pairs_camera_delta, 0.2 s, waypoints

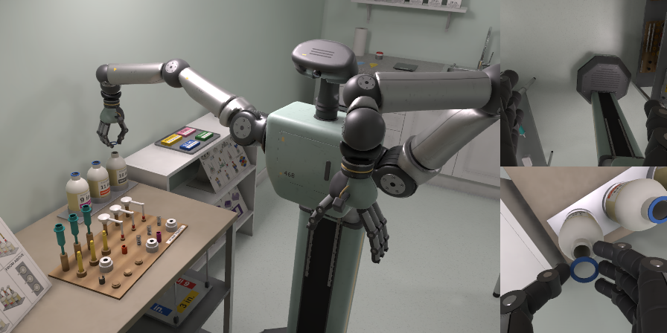R -545 -100 1796, -8 91 42, -75 22 -62, 28, tips 0 -23 145, 23 19 146, 0 23 147, -23 19 146. L 193 142 914, -5 90 44, -83 -28 49, 126, tips 0 76 145, 23 -74 147, 0 -74 147, -23 -74 147. Base. Camera 940, 5 -90 -44

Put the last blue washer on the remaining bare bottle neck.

R: position x=+0 y=+3 z=+2 rotation rx=-0.1 ry=-0.1 rz=+0.2 grip=-15 thumb thumb_x=+0 thumb_y=+3 thumb_z=-1 index index_x=+0 index_y=+0 index_z=+0 middle middle_x=+0 middle_y=-5 middle_z=-1 ring ring_x=+0 ring_y=+0 ring_z=+0 | L: position x=+0 y=+0 z=+0 rotation rx=+0.0 ry=+0.0 rz=+0.0 | base forward=+0 left=+0 turn_left=+0.0
